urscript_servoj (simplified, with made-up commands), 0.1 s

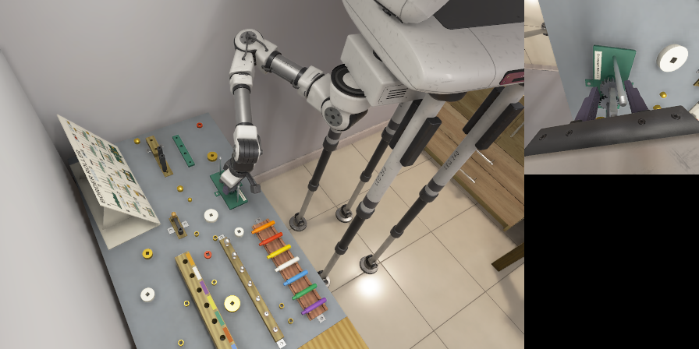R joints 61 94 -106 140 -109 85 -43, 566 -1 47, 12 -17 -98, 83 56 0, 45. Torso joints 588. Base. Camera 761 652 1056, -25 -54 -81, -95 29 10
servoj([1.0711, 1.6397, -1.8509, 2.4496, -1.8938, 1.4909, -0.7492])
rq_move(150)
set_torso([0.588])
set_base([0.000, 0.000, 0.0000])

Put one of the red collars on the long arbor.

rq_move(138)
